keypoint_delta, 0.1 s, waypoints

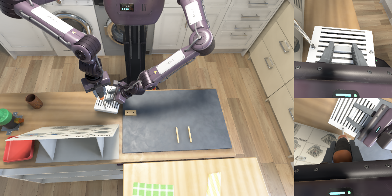R -190 756 443, 0 100 0, 90 0 43, 29. L -175 897 507, -76 63 12, 15 0 99, 39. Base. Camera 1000, 4 87 49, 100 -4 0

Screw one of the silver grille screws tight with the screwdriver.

R499500499530501508472500492 L500503502499501487503501506 B500500500
